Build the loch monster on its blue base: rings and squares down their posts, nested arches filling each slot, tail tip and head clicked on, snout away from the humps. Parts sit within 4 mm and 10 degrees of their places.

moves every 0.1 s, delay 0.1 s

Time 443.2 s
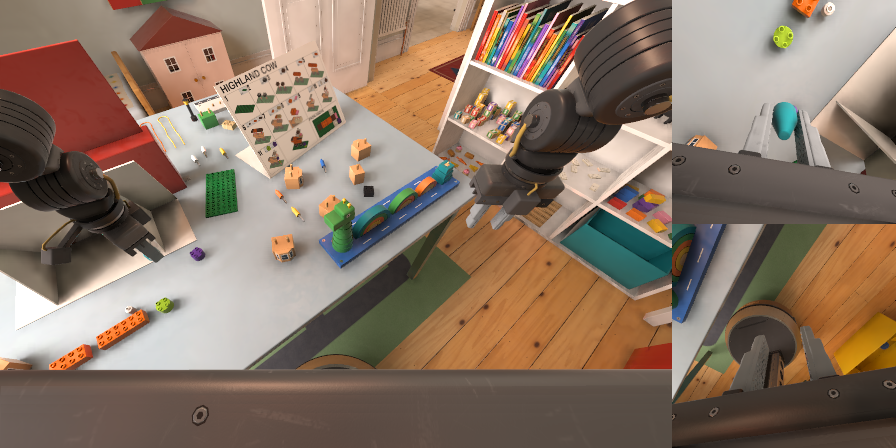C555 R566599317500600500600500493036e620511297 L401617311499600500419499559024e350531281 E500555

L563481505499528499500e550468546
L563481506499528499500e552473542
L563481506500528499500
L562482506500528500500
L560482505500527500500
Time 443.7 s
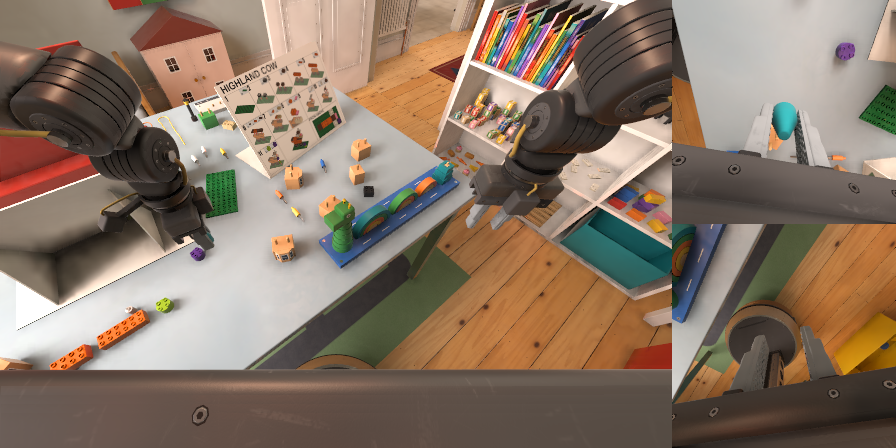C555 R566599317500600500600500493036e620511297 L433608314500600500457500590024e374516303 E500555

L560482505500527500500e557481522
L555484505500524499500e551482515
L545487504500519499500
L529491502500513499500
L512496501
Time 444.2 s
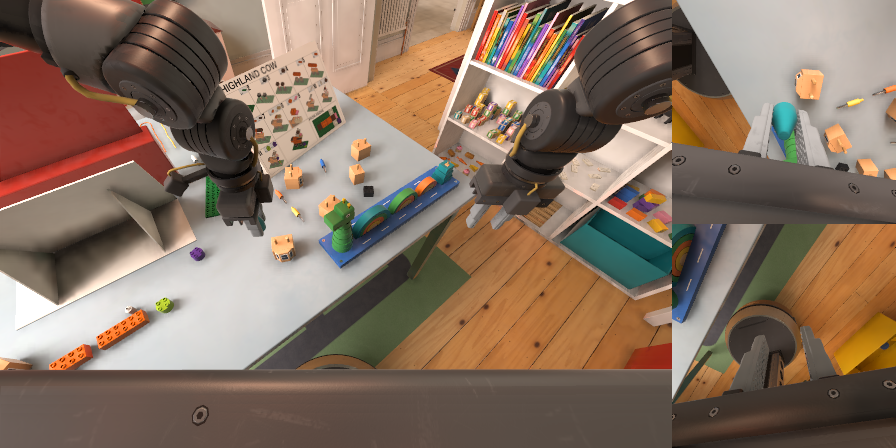C555 R566599317499600500600500493036e620511297 L458600316500600500494500600024e401506314 E500555

hold
L499500500500500500500
hold
hold
B500500495
